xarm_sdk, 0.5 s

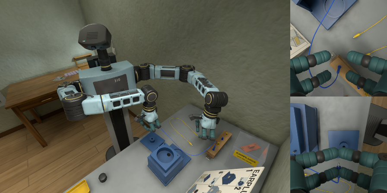R 388 105 155, 2 -7 -100, -95 -31 0, 0, tips 19 -7 109, 19 6 109, -19 7 109, -19 -7 109. L 545 324 135, 0 -16 -99, -87 49 -8, 22, tips 19 19 109, 19 -19 109, -19 -19 109, -19 19 109. Base. Camera 846 -86 697, -77 31 -55, 42 90 -8
right.set_servo_cartesian([388.3, 105.2, 154.7, -180.0, -4.4, -71.7])
right.set_gripper_position(0)
right.move_thumb(18.6, -6.8, 108.6)
right.move_index(18.6, 6.4, 108.5)
right.move_middle(-18.6, 7.4, 108.5)
right.move_ring(-18.6, -7.4, 108.5)
left.set_servo_cartesian([544.6, 324.0, 135.3, -175.4, -8.1, -120.1])
left.set_gripper_position(167)
left.move_thumb(18.6, 19.2, 109.2)
left.move_index(18.6, -19.0, 109.4)
left.move_middle(-18.6, -19.4, 109.3)
left.move_ring(-18.6, 19.2, 109.1)
base.move(0.0, 0.0, 0.0)

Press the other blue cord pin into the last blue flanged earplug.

right.set_servo_cartesian([380.0, 105.8, 152.8, -180.3, 1.8, -94.8])
right.move_thumb(18.6, -5.6, 107.5)
right.move_index(18.6, 4.8, 107.4)
right.move_middle(-18.6, 5.5, 107.3)
right.move_ring(-18.6, -5.4, 107.3)
left.set_servo_cartesian([496.3, 271.7, 170.6, -177.3, -32.5, -119.7])
left.move_thumb(18.6, 19.3, 109.2)
left.move_index(18.6, -19.1, 109.6)
left.move_ring(-18.6, 19.2, 109.2)
